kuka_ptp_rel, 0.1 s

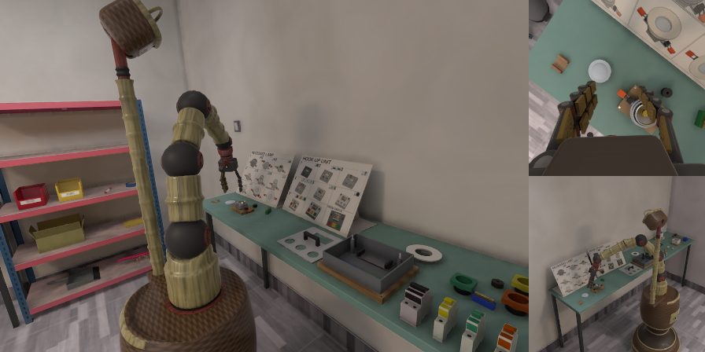R joints -50 11 24 83 -2 46 12, 467 507 107, 20 19 -96, 64 -77 -3, 74. Torso joints 43. Base. Camera -177 -697 484, 57 79 -23, 80 -60 -7

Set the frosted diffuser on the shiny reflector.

PTP_REL {A1 -0.76, A2 5.04, A3 -1.92, A4 -4.95, A5 0.35, A6 5.49, A7 0.55}
